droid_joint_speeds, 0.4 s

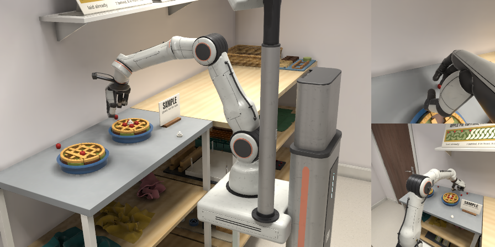R joints 3 20 90 -39 46 51, 758 -71 922, 13 14 -98, 70 -71 -1, 13, tips 24 42 155, 24 92 157, 9 62 105, -14 57 94, -30 55 85. Torso joints 365. Base. Camera -468 1327 1564, 48 -80 -35, -86 -50 -4

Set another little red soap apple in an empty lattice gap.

[0.11, 0.33, -0.39, -0.37, 0.36, 0.59, 0.90, 0.000, 0.000, 0.000, 0.000, 0.000, 0.000, 0.000, 0.000, 0.000, 0.000, 0.000, 0.000, 0.000, 0.000, 0.000, 0.000, 0.000, 0.000, 0.000]
